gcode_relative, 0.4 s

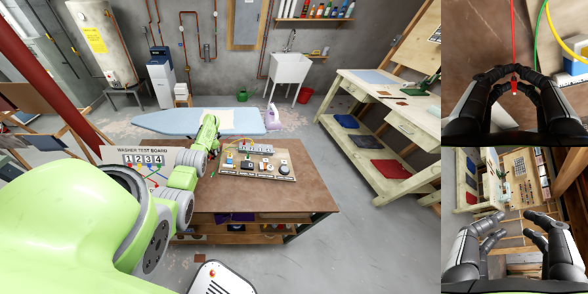R 579 -537 568, 90 -42 -11, 0 -24 97, 30, tips 18 -23 147, 18 23 147, -18 23 147, -18 -23 147. L 615 381 60, -5 0 -100, -1 -100 0, 0, tips 19 5 148, 18 -6 146, -18 -11 146, -18 10 146. Base. Head 29 46. Camera 105 38 774, 61 33 -72, 48 -88 0

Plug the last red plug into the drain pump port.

T2 G91 G1 X0.1 Y0.5 Z15.1
